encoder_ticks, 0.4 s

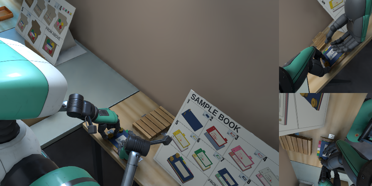R joints 16 5 -28 110 26 -81 153, 477 55 63, 48 84 -27, -13 -24 -96, 17, tips 15 31 125, 21 63 125, 4 63 125, -12 63 121, -28 65 110. L joints 17 44 -35 126 19 -68 35, 444 130 37, 5 -2 -100, -96 28 -5, 10, tips 15 -30 124, 15 -65 126, 6 -44 66, -10 -41 59, -22 -40 53. Torso joints 221. Base. Camera -54 -510 1000, 52 52 -68, 73 -68 4
2230,2106,1727,3301,2343,1131,3787,17,15,31,125,21,63,125,4,63,125,-12,63,121,-28,65,110,2246,2545,1652,3483,2270,1273,2445,10,15,-30,124,15,-65,126,6,-44,66,-10,-41,59,-22,-40,53,221,0,0,2048

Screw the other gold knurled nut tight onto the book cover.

2227,2106,1727,3298,2344,1139,3784,18,15,31,125,21,63,125,3,66,126,-12,63,121,-28,65,110,2259,2253,1607,3397,1827,863,2848,3,16,-33,124,16,-62,125,6,-43,74,-10,-40,66,-21,-39,60,220,0,0,2048
